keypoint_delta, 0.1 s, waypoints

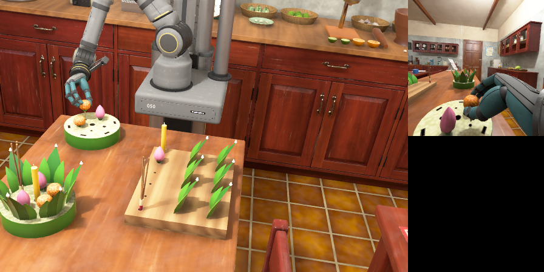R -301 582 1165, 49 58 -65, -53 -39 -75, 26, tips 13 18 105, 17 56 105, 3 57 105. Camera 678, 5 49 87, 100 -9 0

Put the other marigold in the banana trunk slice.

R500502500493495490508506510t500506499i501498500m500498500
